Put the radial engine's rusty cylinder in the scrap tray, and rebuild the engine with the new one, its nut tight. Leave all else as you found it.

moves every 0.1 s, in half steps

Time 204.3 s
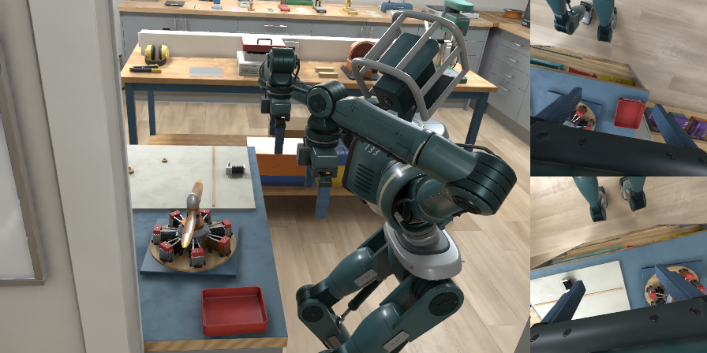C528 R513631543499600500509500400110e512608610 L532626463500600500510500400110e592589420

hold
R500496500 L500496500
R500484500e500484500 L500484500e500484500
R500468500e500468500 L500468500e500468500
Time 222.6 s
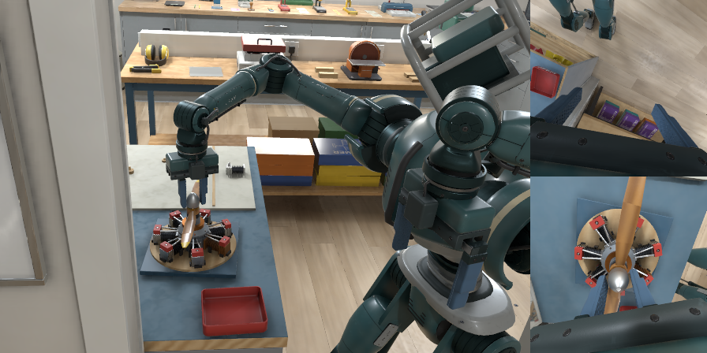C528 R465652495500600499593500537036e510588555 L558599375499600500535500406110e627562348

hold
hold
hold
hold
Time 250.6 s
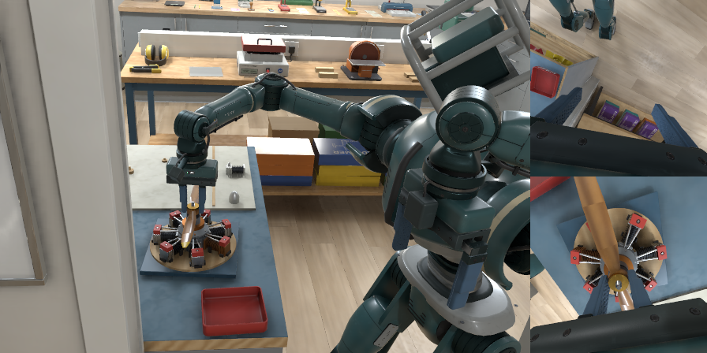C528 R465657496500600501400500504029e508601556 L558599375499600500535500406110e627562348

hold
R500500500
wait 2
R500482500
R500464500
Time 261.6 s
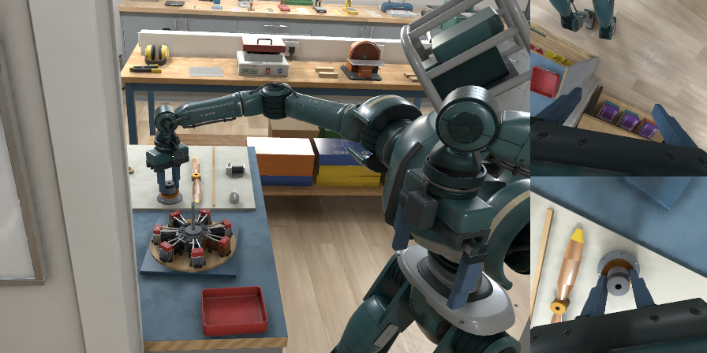C528 R441676552500600500428500431039e513610564 L558599375499600500535500406110e627562348

hold
hold
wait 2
R500484500
R500466500
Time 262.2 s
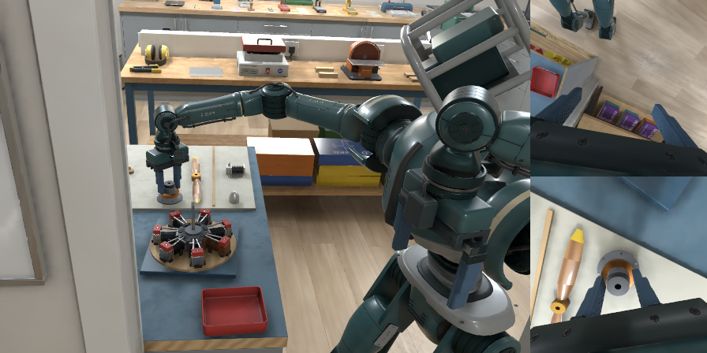C528 R441675552500600500428500431043e514609565 L558599375499600500535500406110e627562348

R500454500
R501450498
R511434482500496500500
R525422464500492500500
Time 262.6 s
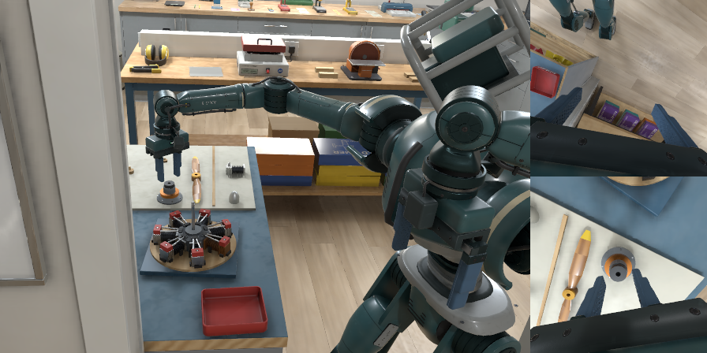C528 R442663550500600500429500430043e515606566 L558599375500600500535500406110e627562348

R542432438500490500500
R556450415500488500500
R563468402499486498500
R566478399499486498500e502486501
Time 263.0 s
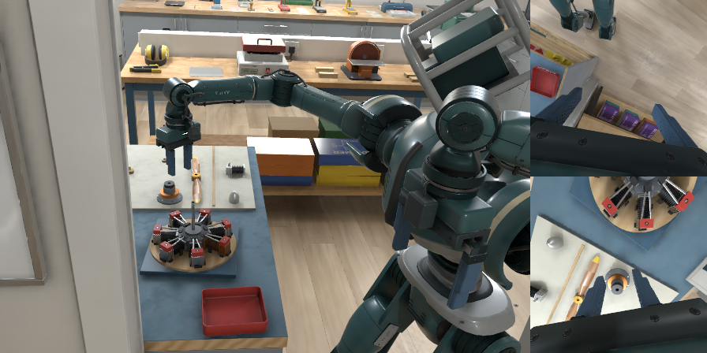C528 R453651533499600500435500424043e518602570 L558599375499600500535500406110e627562348

R568484399499484498500
R568484397499484498500
R568484397499484498500
R568488397499484498500
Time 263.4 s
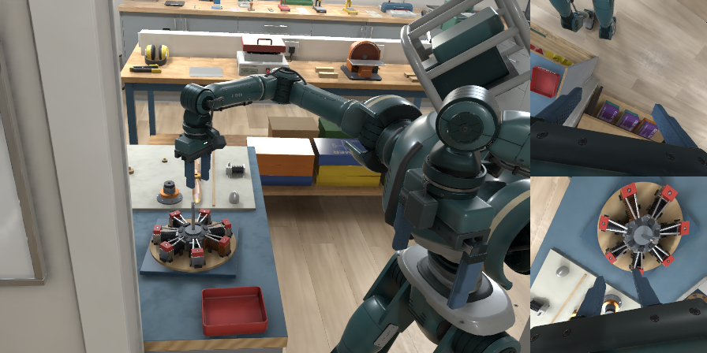C528 R468647512499600501445500417043e517600568 L558599375500600500535500406110e627562348

R568496399499486498500
R565512402499486498500e473488464
R555542417498486499500e472502462
R542566438498490499500e476516467
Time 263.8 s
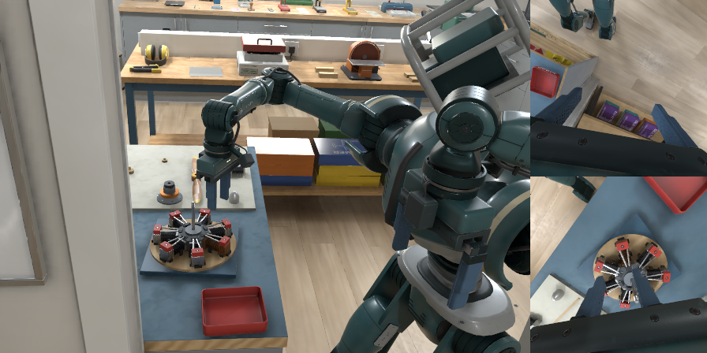C528 R481650491499600501454500411043e511599560 L558599375499600500535500406110e627562348

R525570464498492499500
R510556485
R503532497
hold
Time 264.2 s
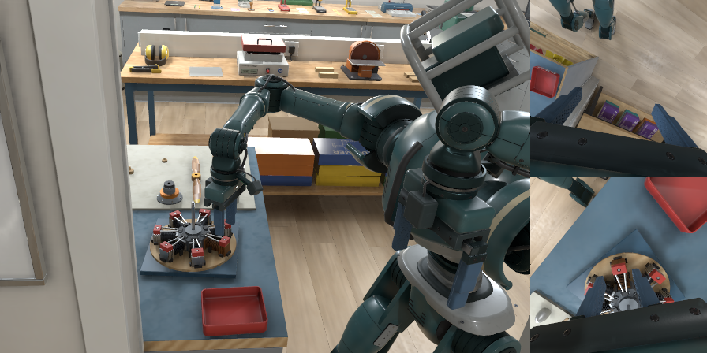C528 R485662486500600500457500410043e509603557 L558599375499600500535500406110e627562348

hold
hold
R499518498500498500500
R498538499
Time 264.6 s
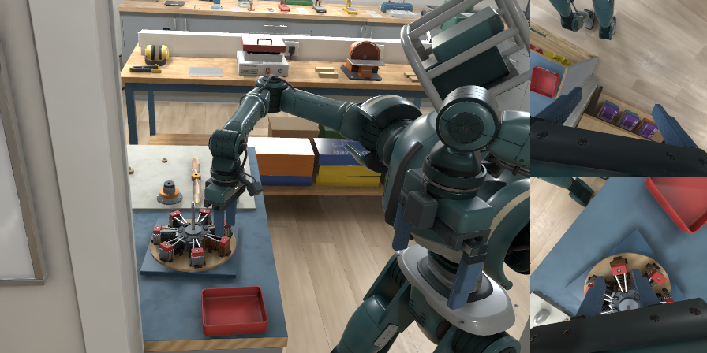C528 R485664486500600500458500409043e509603557 L558599375499600500535500406110e627562348

R498546501
R500540500
R500522500
R500506500
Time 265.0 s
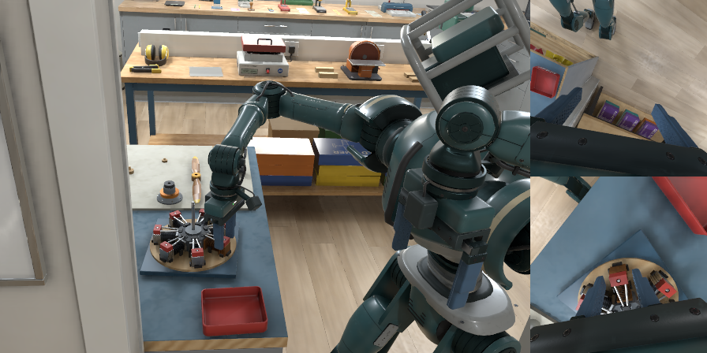C528 R484672486500600500458500409043e508607557 L558599375499600500535500406110e627562348

hold
R500500500500500500460
R500500500500500500460
R500500500500500500461
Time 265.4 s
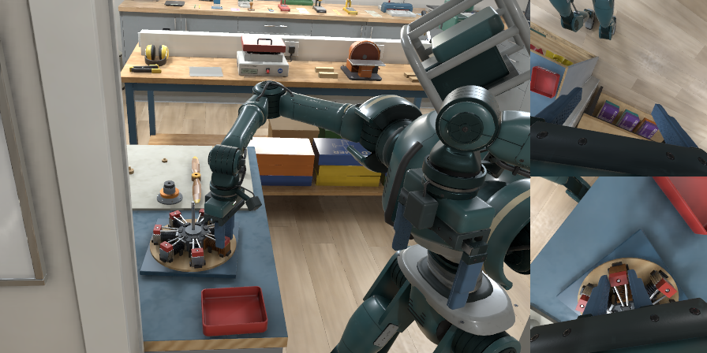C528 R484672486500600500458500409026e508607557 L558599375499600500535500406110e627562348

hold
hold
hold
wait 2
R500474500
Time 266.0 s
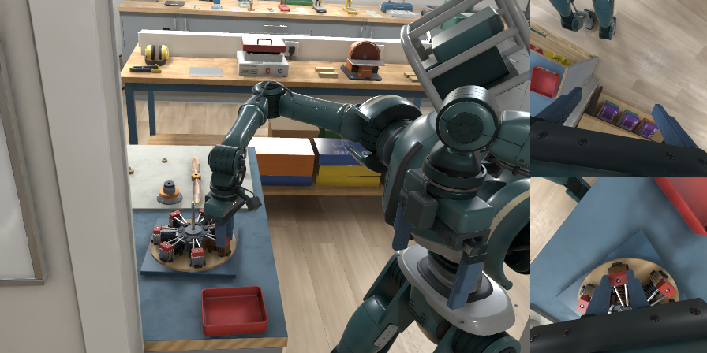C528 R484671486500600500458500409025e508607557 L558599375499600500535500406110e627562348

R499448504500502500500
R503440532500512500500
R507450567499522498500
R509470595499530496500
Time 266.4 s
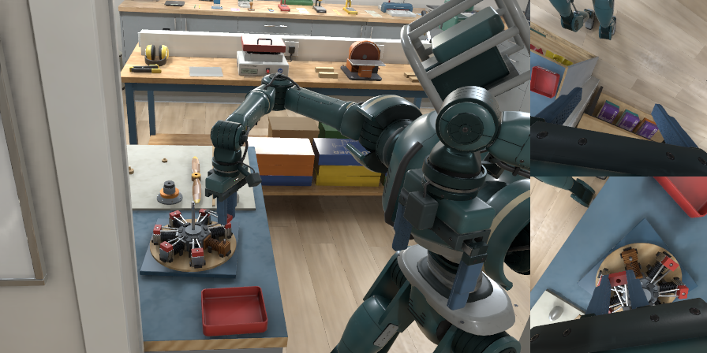C528 R485660496500600499448499415025e513603563 L558599375499600500535501406110e627562348

R510490612499536496500
R512502617499540496500
R512506617499544498500
R512508617499546498500
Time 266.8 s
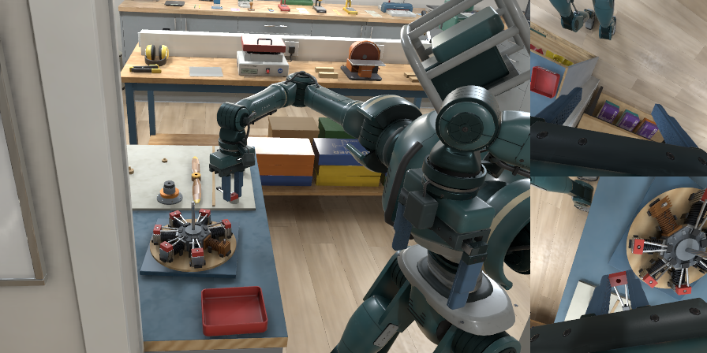C528 R487660522502600497424499435025e530606580 L558599375499600500535501406110e627562348

R511508616499548498500
R511508616499548498500
R511508616498546499500
R512510617498542499500e578518525 Le498500501
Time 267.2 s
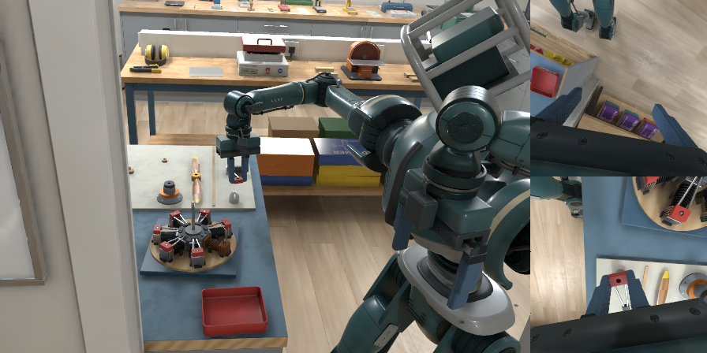C528 R490662547502600494406500466025e549609590 L558599375499600500535501406110e627562348

R511518614498540499500
R507540600498536499500
R508562583500530500500
R504574549500516500500
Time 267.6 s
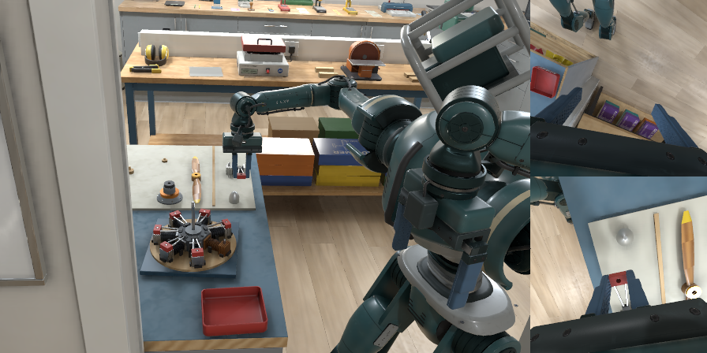C528 R492672567501600492401500490025e562611593 L558599375499600500535501406110e627562348

R503572516
R500552500
R499528498502500501500
R500510500
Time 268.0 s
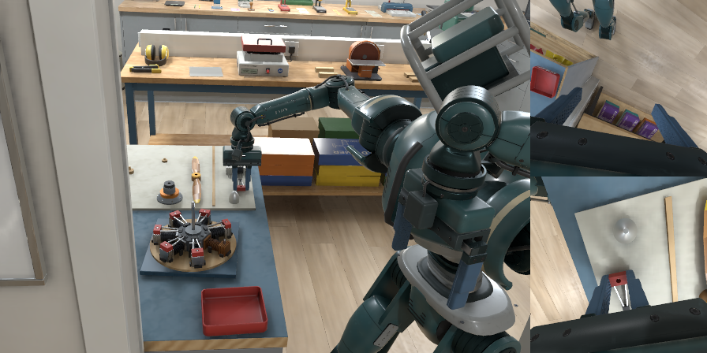C528 R491682568501600493400500490025e561610593 L558599375499600500535501406110e627562348

hold
R500500500
hold
hold
R500502500
hold
R500504500
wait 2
R500502500500500500514
R500500500500500500510
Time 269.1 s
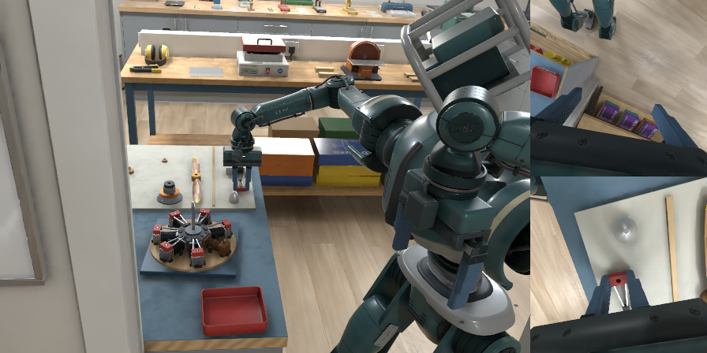C528 R491682568501600493400500490028e561610593 L558599375499600500535500406110e627562348

hold
hold
hold
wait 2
R500476500
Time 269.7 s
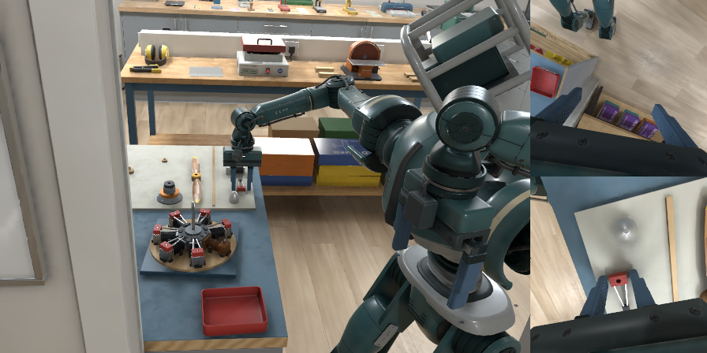C528 R491682568501600493400500490035e561610593 L558599375499600500535500406110e627562348

R499450498500498500509e511508501
R499426488500490500500e504508501
R496412472500480500500e491502498
R493418442502472499500e469496494
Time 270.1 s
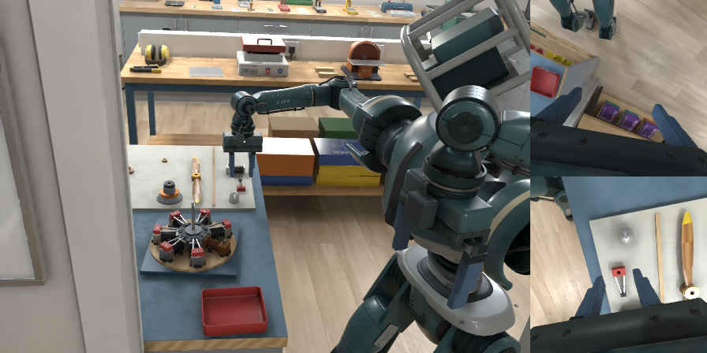C528 R491667565501600493401500483044e562611593 L558599375499600500535500406110e627562348

R491436411502466499500
R491462390502460499500
R490484382504458499500
R490496380502456501500
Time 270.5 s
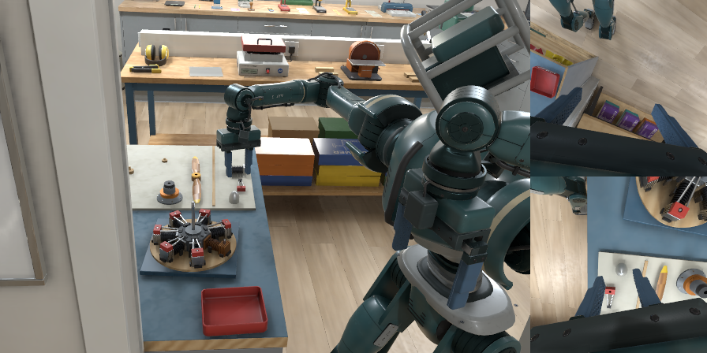C528 R489658543502600496410500456044e548609590 L558599375499600500535500406110e627562348

R490500380501456502500
R490500380501456502500
R488502381502456501500
R488502381502458501500e409480433
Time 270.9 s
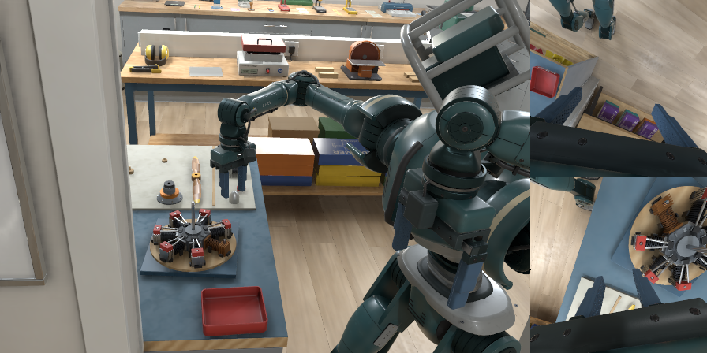C528 R487658517502600499430501429044e528605579 L558599375499600500535500406110e627562348

R488504381501460502500
R487510385499464502500
R490520395499470502500
R493530425499478502500
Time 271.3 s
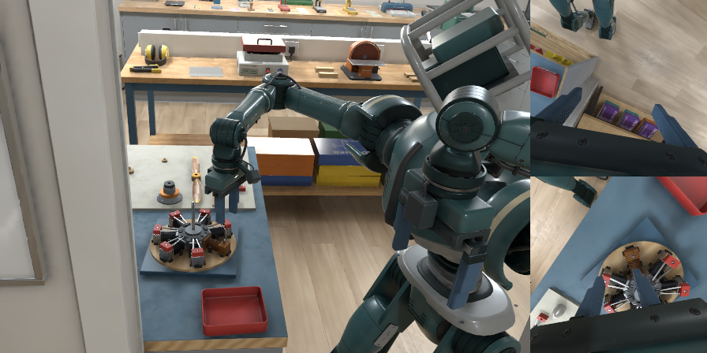C528 R485660492501600500452501412044e512603562 L558599375499600500535500406110e627562348

R496534457501486502500
R499524484
R499508496498498501500
hold
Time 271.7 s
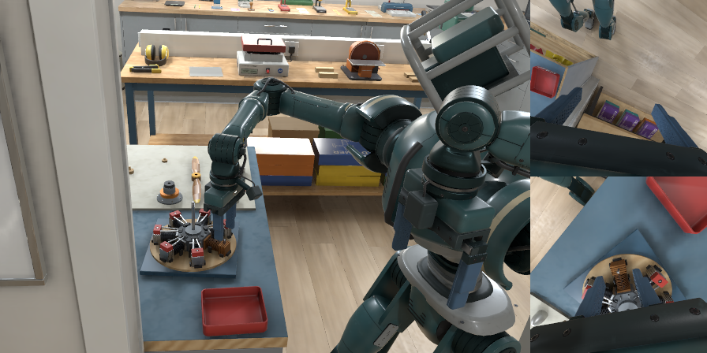C528 R484665486500600500458500409044e508604557 L558599375499600500535500406110e627562348

hold
R501524502
R501546502
R500552500
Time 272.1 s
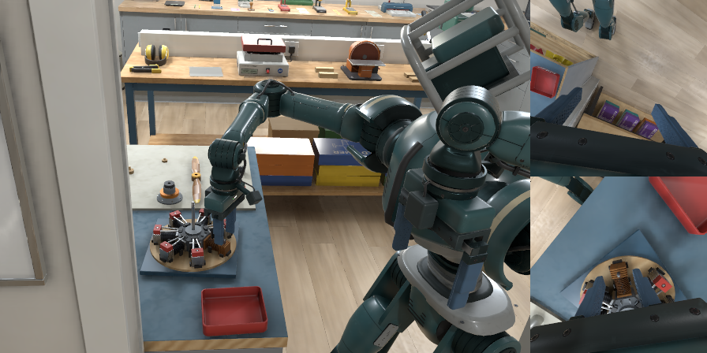C528 R484670487500600500458500409044e508606557 L558599375499600500535500406110e627562348

R500546500
R500528500
R500508500
hold
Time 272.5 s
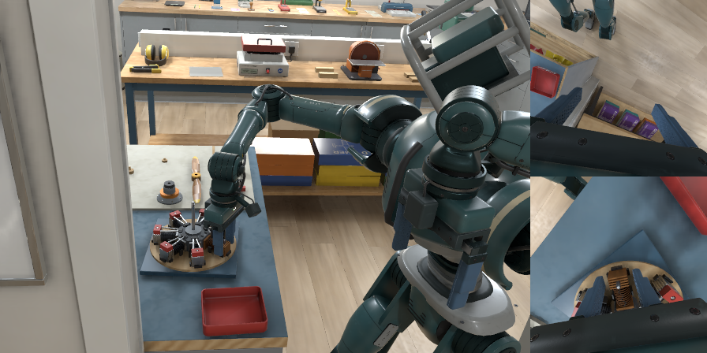C528 R484676486500600500458500409044e508609556 L558599375499600500535500406110e627562348

R500500500500502500460
R500500500500502500460
R500500500500500500460
R500500500500498500467
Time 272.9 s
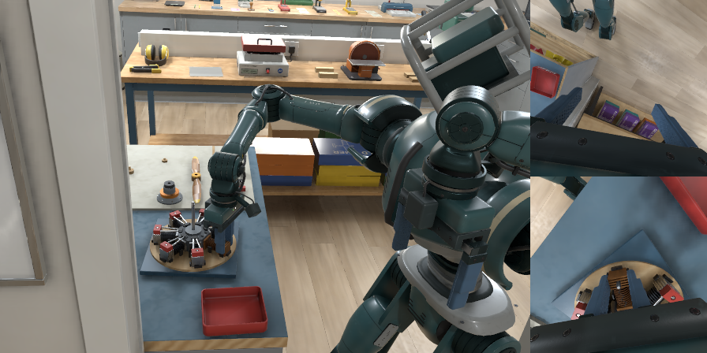C528 R484676486500600500457500410027e508609556 L558599375499600500535500406110e627562348

hold
hold
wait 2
R500476500e500484500 Le500500500
R500452500
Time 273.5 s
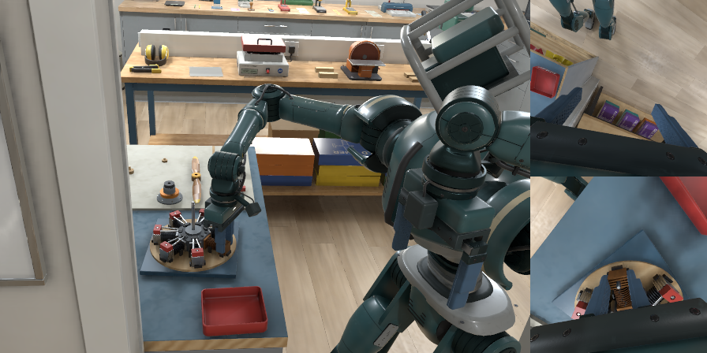C528 R484674486500600500458500409027e508608556 L558599375499600500535500406110e627562348

R500436500
R500434494500504500500
R506442463500518500500
R513454425502534499500
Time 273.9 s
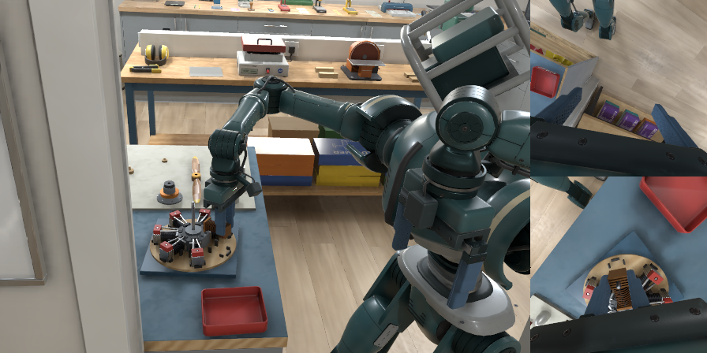C528 R485661483500600499452499412027e507603555 L558599375499600500535500406110e627562348

R519478396502548499500e459480410
R521502379500558500500e460486393
R522516375500564500500
R522520377500564500500
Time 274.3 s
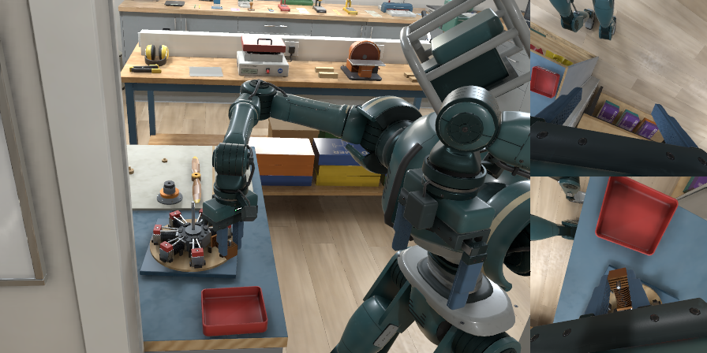C528 R490659459500600501421501439027e499600532 L558599375499600500535500406110e627563348

R523528381498560501500
R522536389499554502500
R514542421499540502500
R508542456498526501500
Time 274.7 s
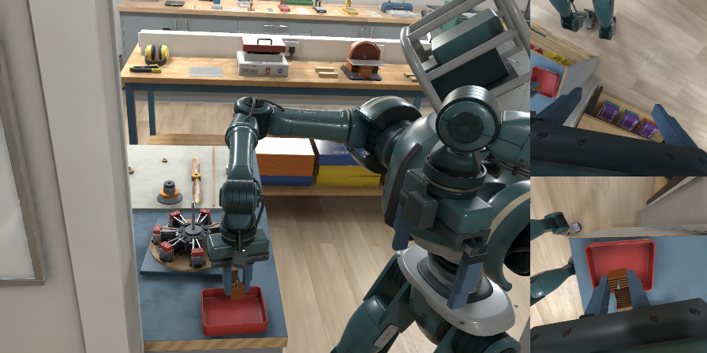C528 R494667436500600501404500473027e498603510 L558599374499600500535500406110e627563348

R501528483
R501510496
hold
R500500500
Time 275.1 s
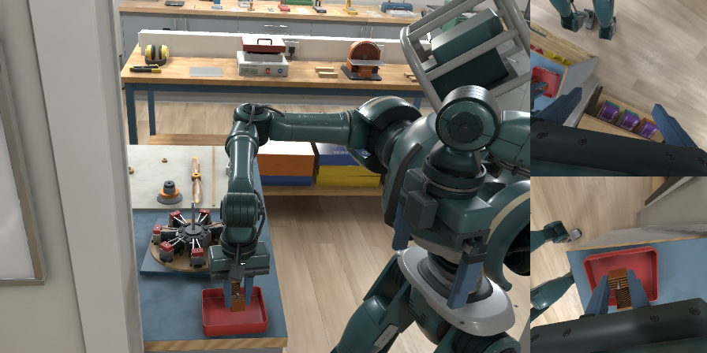C528 R495670433500600500402500478027e498605508 L558599375499600500535500406110e627563348

R498502501
R497516503
R495532504
R495540504
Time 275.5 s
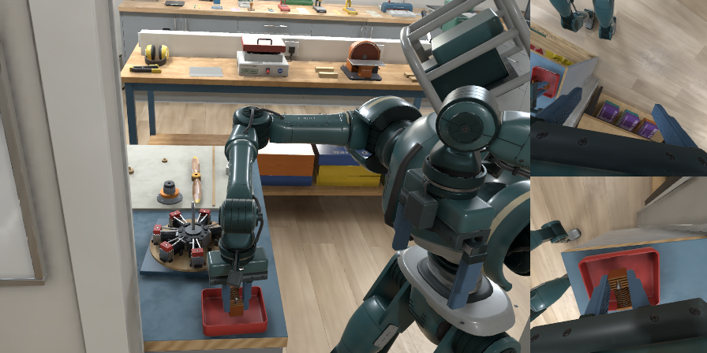C528 R494675434500600500402500478027e498607508 L558599375499600500535500406110e627563348

R497538503
R499528502
R501518502
R500508500
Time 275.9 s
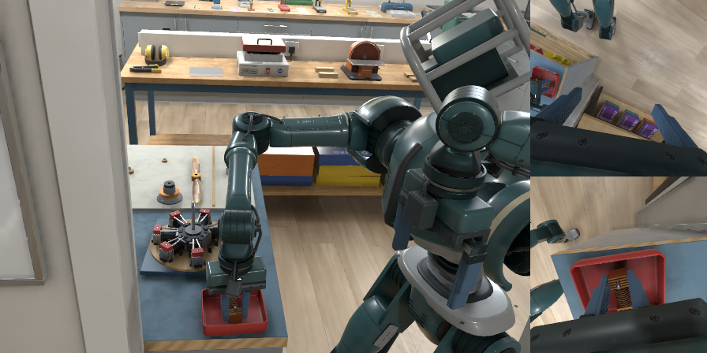C528 R494680434500600500402500478027e498611508 L558599375499600500535500406110e627563348

R500504500
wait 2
R500502500500502500514
R500500500500502500510
hold
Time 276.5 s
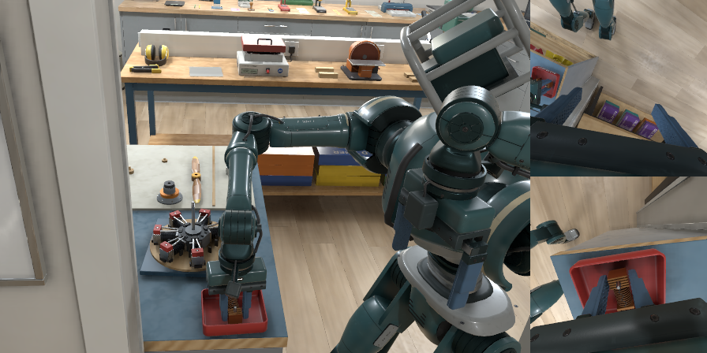C528 R494680434500600500402500479037e498611508 L558599375499600500535500406110e627563348

hold
hold
hold
R500482500
R500466500
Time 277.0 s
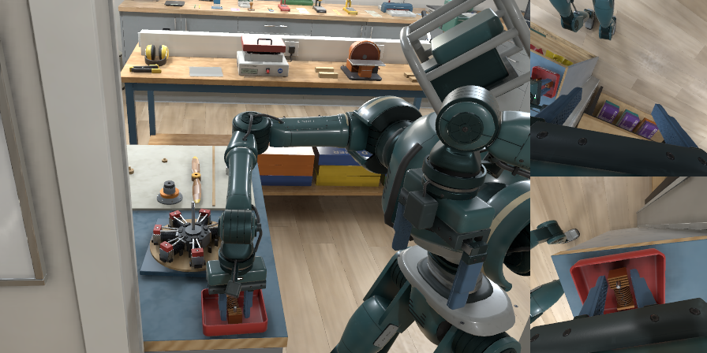C528 R494679434500600500402500479037e498610508 L558599375499600500535501406110e627563348

R500454500
R500450506502500499507
R496444535502508499500
R493448569500518500500e500464571
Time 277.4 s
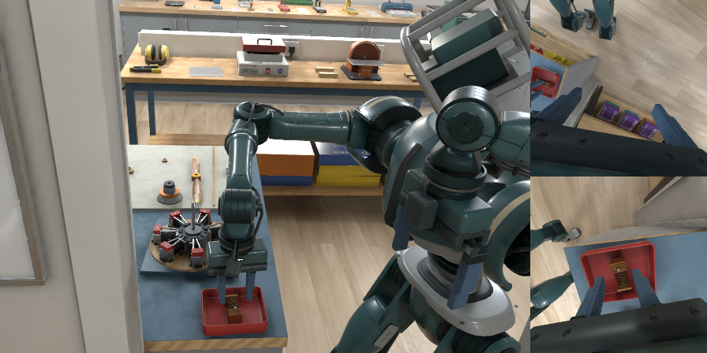C528 R493668437500600500402500481044e497604511 L558599374499600500535501406110e627563348

R492464600499526498500
R493482617499530498500
R492494623502532499500
R491498624502534499500
